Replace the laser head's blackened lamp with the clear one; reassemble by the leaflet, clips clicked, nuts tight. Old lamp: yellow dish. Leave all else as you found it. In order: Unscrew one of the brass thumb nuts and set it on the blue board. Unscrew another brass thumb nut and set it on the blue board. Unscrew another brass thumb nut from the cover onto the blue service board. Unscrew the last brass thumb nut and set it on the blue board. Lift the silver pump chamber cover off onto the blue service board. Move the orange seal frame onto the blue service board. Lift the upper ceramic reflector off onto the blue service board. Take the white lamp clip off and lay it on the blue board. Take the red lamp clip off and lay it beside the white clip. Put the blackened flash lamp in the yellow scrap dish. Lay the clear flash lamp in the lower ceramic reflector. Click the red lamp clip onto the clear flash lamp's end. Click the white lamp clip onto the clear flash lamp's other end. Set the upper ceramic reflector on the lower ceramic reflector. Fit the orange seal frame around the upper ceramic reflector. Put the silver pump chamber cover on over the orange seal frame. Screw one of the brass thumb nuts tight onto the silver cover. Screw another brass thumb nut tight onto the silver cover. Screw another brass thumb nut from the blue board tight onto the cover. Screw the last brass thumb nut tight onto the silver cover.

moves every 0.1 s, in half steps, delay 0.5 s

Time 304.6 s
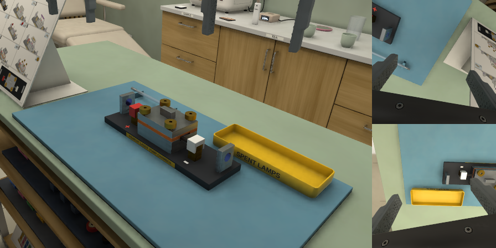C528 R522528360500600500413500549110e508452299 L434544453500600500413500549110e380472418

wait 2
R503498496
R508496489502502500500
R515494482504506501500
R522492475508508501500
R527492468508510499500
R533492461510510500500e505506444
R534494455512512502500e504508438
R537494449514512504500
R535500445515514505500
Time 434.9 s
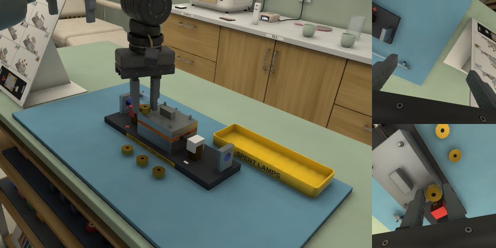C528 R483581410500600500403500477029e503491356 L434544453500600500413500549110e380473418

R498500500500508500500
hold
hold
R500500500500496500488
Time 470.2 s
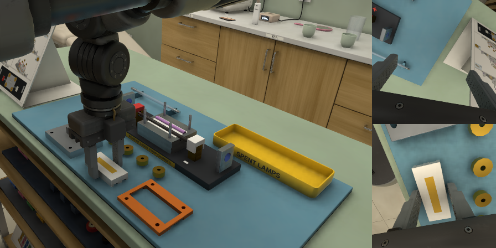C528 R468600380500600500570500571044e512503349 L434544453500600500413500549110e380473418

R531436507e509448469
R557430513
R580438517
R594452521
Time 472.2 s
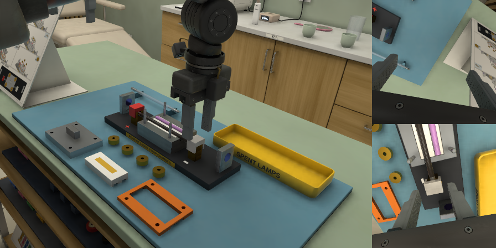C528 R510582390500600500570500571044e520492333 L434544453500600500413500549110e380473418

R500518500
R500512500
hold
hold
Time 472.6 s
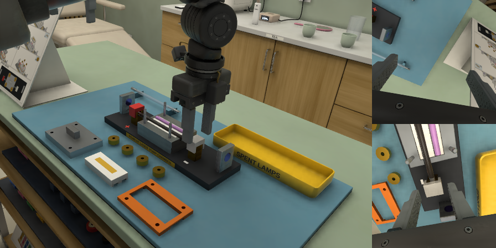C528 R510585390500600500570500571044e519494334 L434544453500600500413500549110e380473418

hold
R500500500500500500478
hold
hold
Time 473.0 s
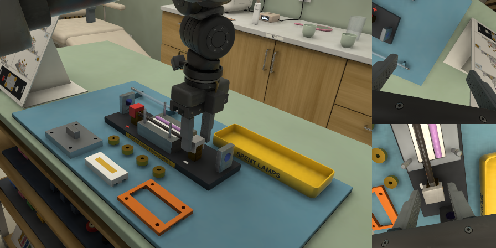C528 R510588390500600500570500571044e520495335 L435544453500600500413500549110e380473418

hold
hold
hold
R500498500
R500490500500500500490
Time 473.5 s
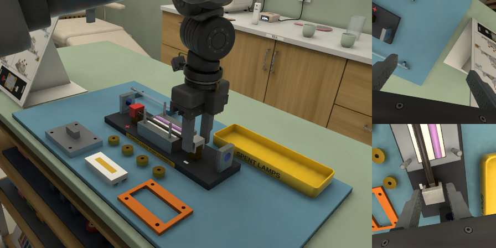C528 R510589390500600500570500571029e520495335 L435544453500600500413500549110e381473418

R500480500
R498466500
R499460506
R507450532
R514448563
R522462593
R524486605
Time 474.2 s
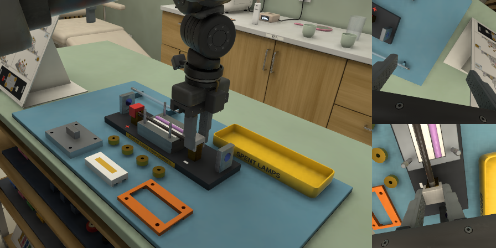C528 R510586390500600500570500571028e520494334 L435544453500600500413500549110e381473418

R526522605
R523550595
R517576568
R510582540
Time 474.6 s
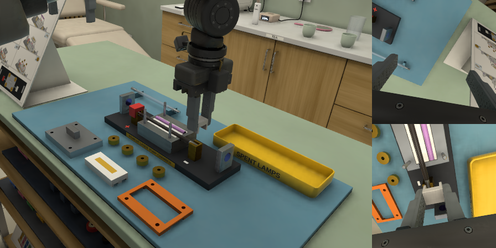C528 R512578396500600500570500571028e516490338 L435544452500600500413500549110e381473418

R504566515
R503540505
R500518500
R500508500
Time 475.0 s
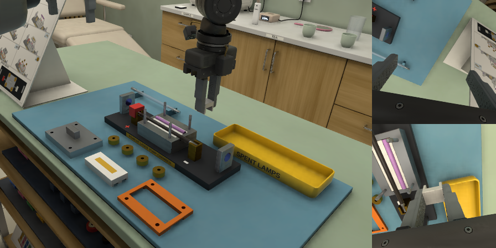C528 R516582417499600499570501571028e500498361 L434544453500600500413500549110e380473418

hold
hold
hold
R498508498
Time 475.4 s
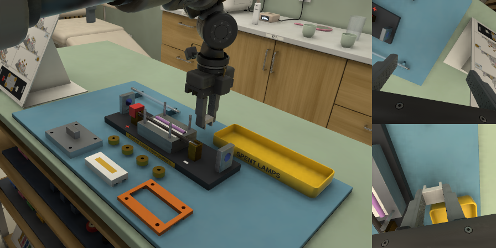C528 R517593421500600500570500571028e498505363 L435544453500600500413500549110e380473418

R498516498
R500522498
R500520500
R500514500
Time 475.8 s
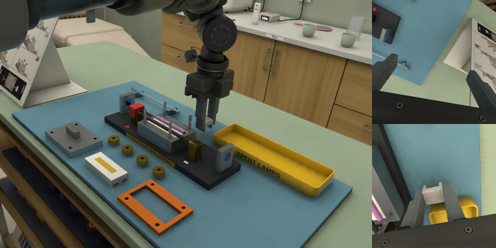C528 R517594421500600500570500571028e498506363 L435544453500600500413500549110e380473418

hold
R500502500
hold
hold
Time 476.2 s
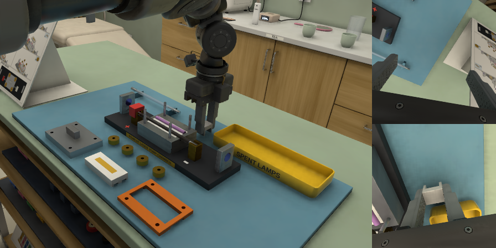C528 R517597420500600500570500571028e499508364 L434544453500600500413500549110e380473418

hold
R500500500500500500516
hold
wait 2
R498494500
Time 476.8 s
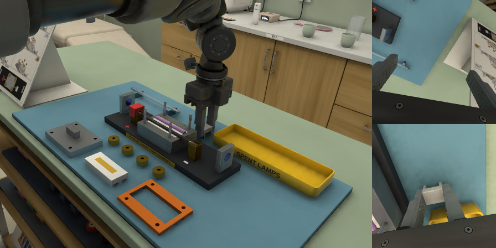C528 R517598421500600500570500571028e498509364 L434544453500600500413500549110e381473418

R498484500
R500472500
R500460500
R492446501
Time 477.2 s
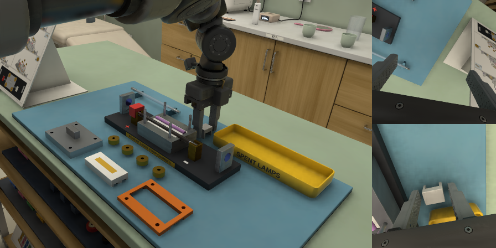C528 R517598421500600500570500571044e498509364 L434544453500600500413500549110e381473418

R473432502
R449428504
R426438504
R410456506
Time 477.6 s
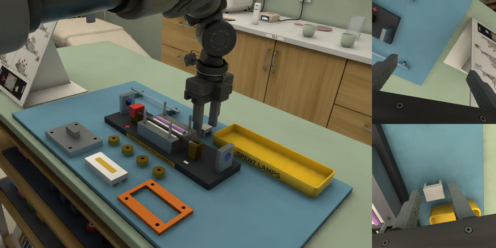C528 R517595421500600500570500571044e499507363 L435544453500600500413500549110e381473418

R400470506
R397480508
R397490508e473478516
R404502507e469480519
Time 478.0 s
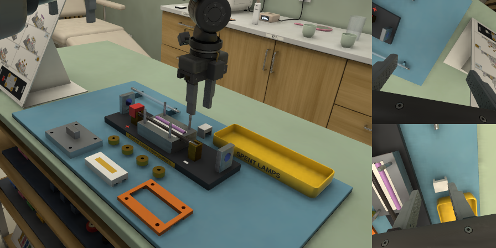C528 R511583421500600500570500571044e499498362 L435544453500600500413500549110e381473418

R414518506
R439526504
R469526503
R494518499
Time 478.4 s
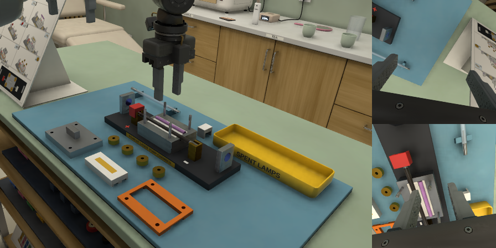C528 R492577422500600500570500571044e496492362 L435544453500600500413500549110e381473418

R502512498500500500500
hold
hold
hold
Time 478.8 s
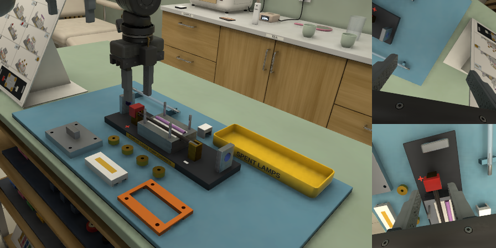C528 R476581423500600500570500571044e491492366 L434544453500600500413500549110e380473418

hold
R500500500
R500502500
R498512500
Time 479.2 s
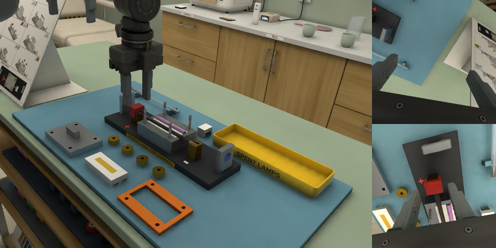C528 R477582423500600500570500571044e491493366 L434544453500600500413500549110e380473418

R498524500
R500530500
R500526500
R500518500
R500512500
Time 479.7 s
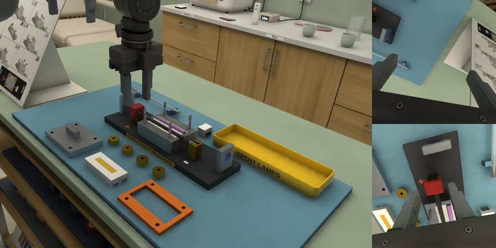C528 R477582423500600500570500571044e491493366 L435544453500600500413500549110e380473418

hold
hold
hold
R500500498500500500477
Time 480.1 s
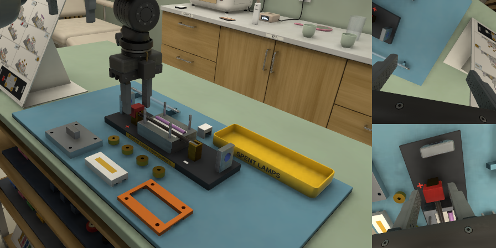C528 R477588423500600500570500571044e491496367 L435544453500600500413500549110e380473418

hold
hold
hold
R500498500
R500490500
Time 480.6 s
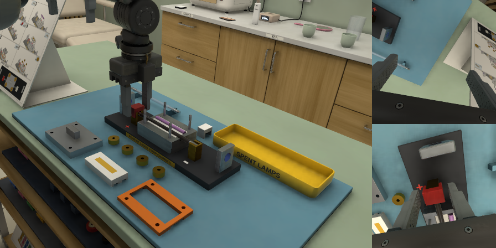C528 R477589423500600500570500571044e491497368 L434544453500600500413500549110e380473418

R500480500500500500490
R500464500
R504458501
R529450507
R563448514
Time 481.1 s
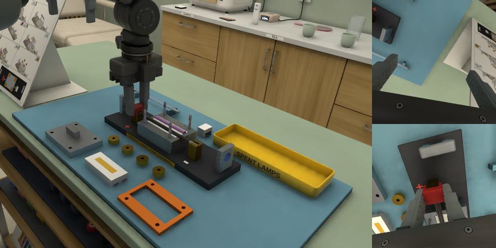C528 R477589423500600500570500571028e491497367 L435544453500600500413500549110e380473418

R592464521
R605488525
R605522525
R596550522
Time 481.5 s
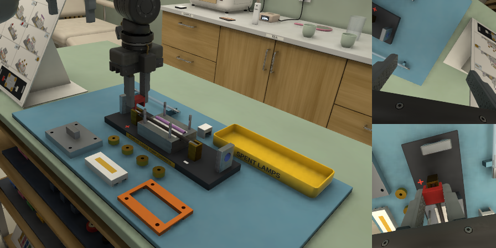C528 R477582423500600500570500571028e491494367 L434544453500600500413500549110e380473418

R568574515
R541582511e493576521
R515566505e496560514
R506540501
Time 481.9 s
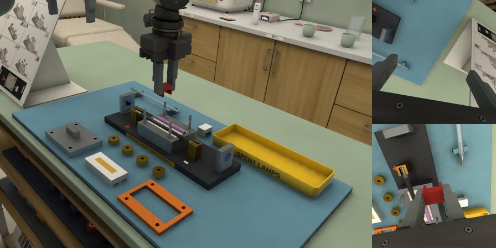C528 R497578428499600500570501571028e489493368 L435544453500600500413500549110e380473418

R500516500
R498506500
hold
hold
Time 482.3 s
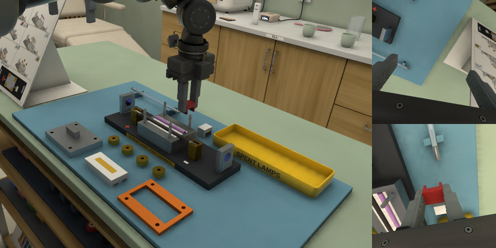C528 R507590431500600500570500571028e487504372 L435544453500600500413500549110e380473418

hold
R500510500
R500518498
R500522498
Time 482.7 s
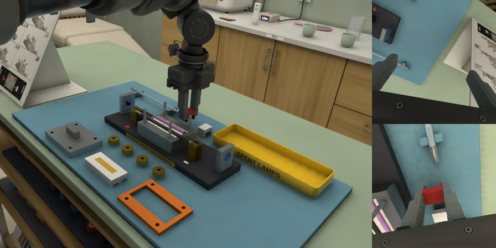C528 R507594431500600500570500571028e486509372 L434544453500600500413500549110e380473418

R500518500
R500512500
R498508500
hold
hold
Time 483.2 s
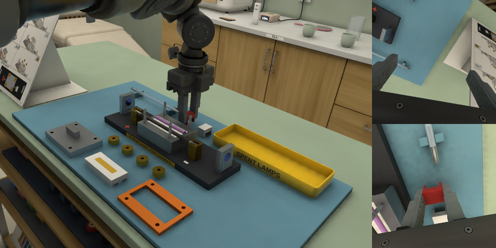C528 R507596430500600500570500571028e486510373 L434544453500600500413500549110e380473418

hold
R500500500502500500510
R500500500500500500508
R500500500500500500500
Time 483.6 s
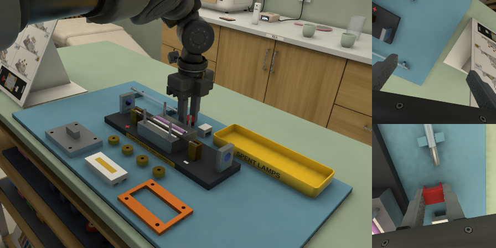C528 R507598430500600500570500571028e486512373 L434544453500600500413500549110e380473418

hold
R500498500
R500488500
R500478500
R500466500
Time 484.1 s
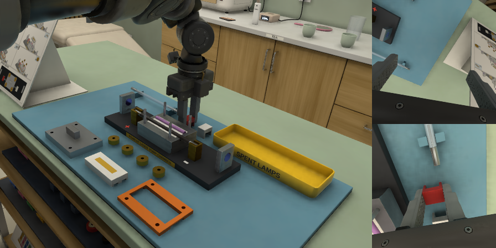C528 R507598430500600500570500571036e486512373 L435544453500600500413500549110e380473418

R498454500
R491434494
R477420490
R455422479
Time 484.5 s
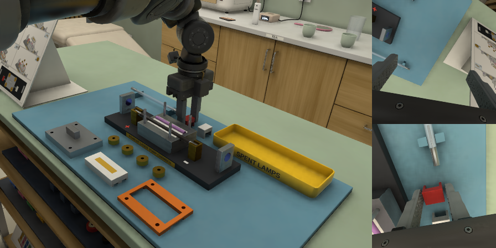C528 R507598430500600500570500571036e487511372 L434544453500600500413500549110e380473418

R432440469
R413468462
R407494461
R415520464e515488484
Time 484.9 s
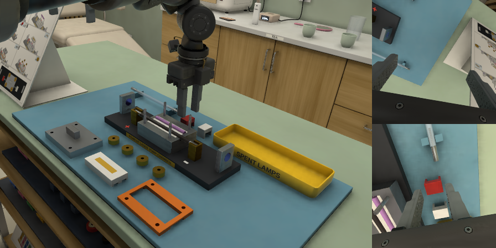C528 R506587430500600500570500571036e488501370 L435544453500600500413500549110e380473418

R430534470e507498493
R456534481
R481526493
R498516498
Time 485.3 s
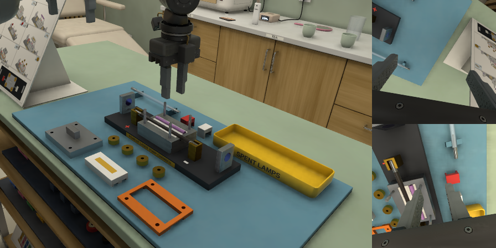C528 R495577425501600501570499571036e493493365 L434544453500600500413500549110e380473418

hold
R500502500
hold
hold
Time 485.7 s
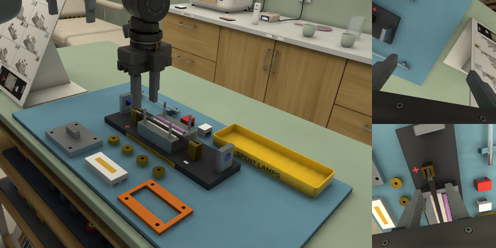C528 R481582419501600500570499571036e496493363 L434544453500600500413500549110e380473418

hold
R500512500500500500484
R500522498
R500526498
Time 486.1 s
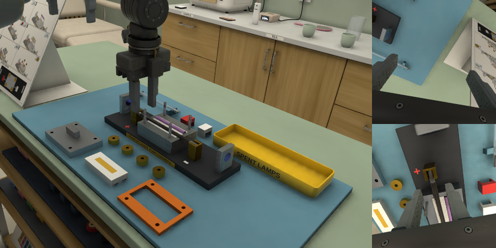C528 R481584419500600500570500571036e496493363 L435544453500600500413500549110e380473418

R500520500
R500516500
R500510500
hold
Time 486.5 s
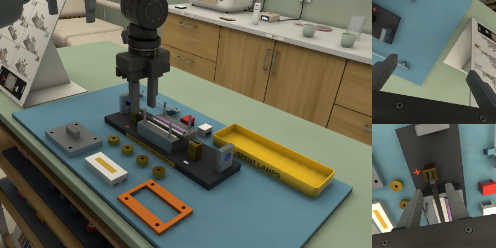C528 R481586419500600500570500571022e496495363 L434544453500600500413500549110e380473418

R500502500
hold
hold
hold
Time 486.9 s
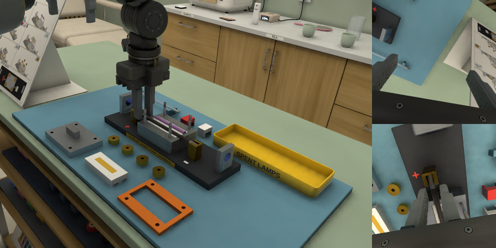C528 R481589419500600500570500571020e496497364 L434544453500600500413500549110e380473418

R500498500500500500488
hold
hold
hold
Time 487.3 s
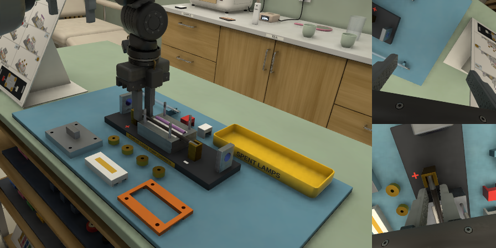C528 R481590419500600500570500571020e496497364 L434544453500600500413500549110e380473418

R500500500500500500497
hold
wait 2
R500494500
R500484500
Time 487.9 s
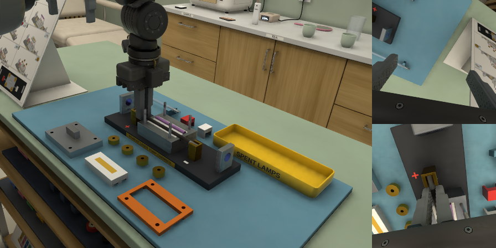C528 R481590419500600500570500571008e496497364 L434544453500600500413500549110e380473418

R500472500
R500460498
R515450496
R540440492
R571448485
R595468479
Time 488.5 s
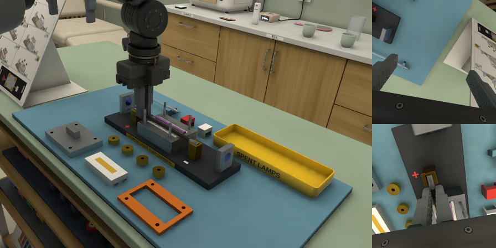C528 R481588419500600500570500571008e496497364 L435544453500600500413500549110e380473418

R609490477
R613504478
R611512479
R611520477
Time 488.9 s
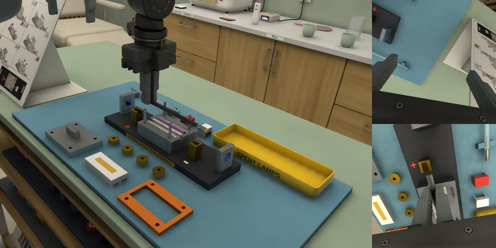C528 R488577418500600500570500571008e498489359 L434544453500600500413500549110e380473418

R607524479
R607530477
R599538479
R586548483e507556509
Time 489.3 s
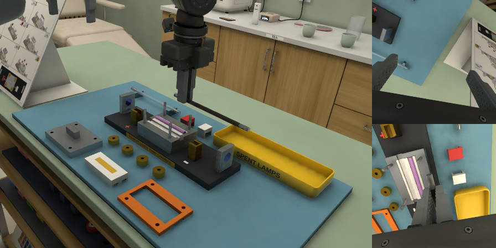C528 R507576414500600500570500571008e503489355 L435544453500600500413500549110e380473418

R558546489
R529536495
R506520499
R500510500
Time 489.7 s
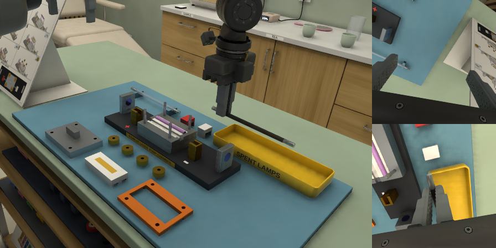C528 R530582410500600500570500571008e507496353 L435544453500600500413500549110e380473418

hold
hold
hold
R498526502
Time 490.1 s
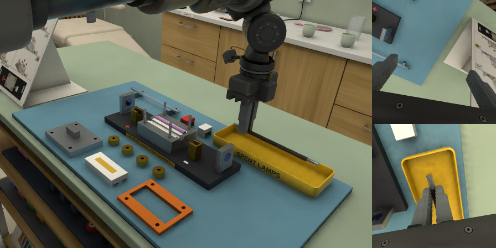C528 R538590408500600500570500571008e507504355 L435544453500600500413500549110e380473418

R498548502e499544508
R496552499
R500532500
R500514500
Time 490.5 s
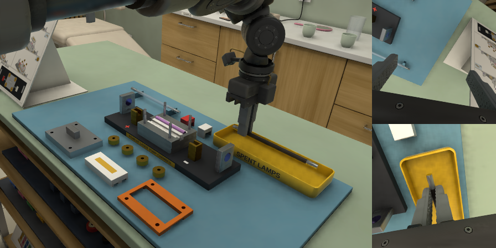C528 R538590408500600500570500571008e507504355 L434544453500600500413500549110e380473418

R500506500
hold
hold
hold
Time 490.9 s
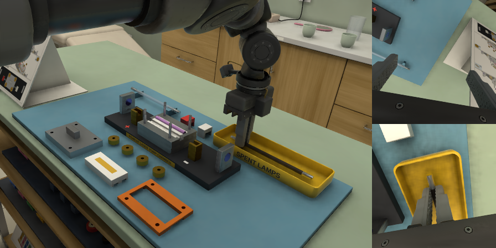C528 R537598409500600500570500571008e507511356 L435544453500600500413500549110e380473418

R500502500500500500512
hold
hold
hold
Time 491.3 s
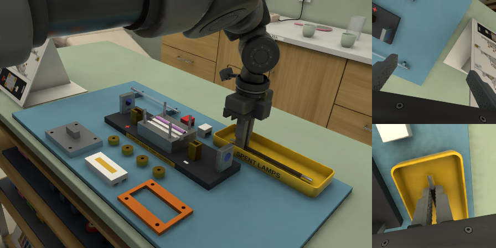C528 R537599408500600500570500571008e507511357 L434544453500600500413500549110e380473418

hold
R500494500
R500486500
R500476500
R500470500
R498464500
R495458503502500502500
